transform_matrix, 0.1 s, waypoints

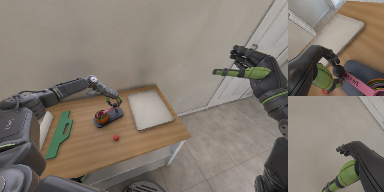R 456 -162 499, 58 81 -2, 77 -54 35, 96, tips 15 -12 123, 21 106 124, 4 106 125, -13 107 122, -28 104 102. L 523 339 96, 0 -1 -100, -30 95 -1, 36, tips 15 -21 124, 24 -72 125, 7 -73 125, -10 -41 58, -22 -41 52. Base. Camera 105 20 620, 72 17 -67, 23 -97 0
right matrix: -0.276 0.765 0.582 0.456 0.217 -0.540 0.813 -0.162 0.936 0.350 -0.017 0.499; gripper: 0.096; thumb: 0.015 -0.012 0.123; index: 0.021 0.106 0.124; middle: 0.004 0.106 0.125; ring: -0.013 0.107 0.122; little: -0.028 0.104 0.102
left matrix: -0.954 -0.300 0.001 0.523 -0.300 0.954 -0.012 0.339 0.003 -0.012 -1.000 0.096; gripper: 0.036; thumb: 0.015 -0.021 0.124; index: 0.024 -0.072 0.125; middle: 0.007 -0.073 0.125; ring: -0.010 -0.041 0.058; little: -0.022 -0.041 0.052
base: 0.000 0.000 0.000

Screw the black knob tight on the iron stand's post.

right matrix: -0.277 0.765 0.582 0.455 0.217 -0.540 0.813 -0.163 0.936 0.351 -0.016 0.499
left matrix: -0.778 -0.629 0.004 0.521 -0.629 0.777 -0.012 0.340 0.004 -0.012 -1.000 0.096; gripper: 0.038; thumb: 0.015 -0.019 0.124; index: 0.024 -0.073 0.125; middle: 0.007 -0.074 0.125; ring: -0.010 -0.040 0.061; little: -0.021 -0.039 0.056
base: 0.000 -0.001 0.000
